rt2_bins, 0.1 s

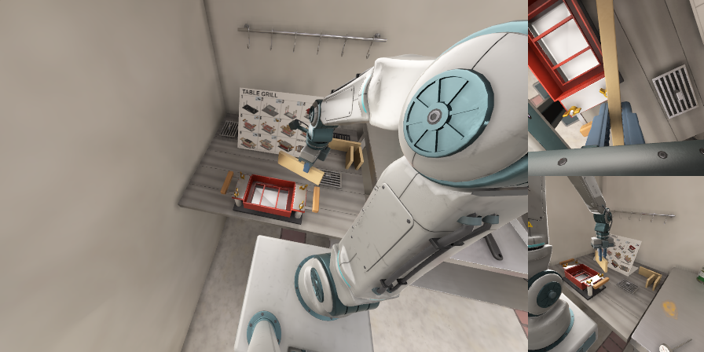R 407 81 215, 0 0 -100, 91 -42 0, 14. Base. Camera -5 164 718, 56 11 -82, 19 -98 0

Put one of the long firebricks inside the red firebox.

0 128 145 124 128 128 145 254 128 128 128
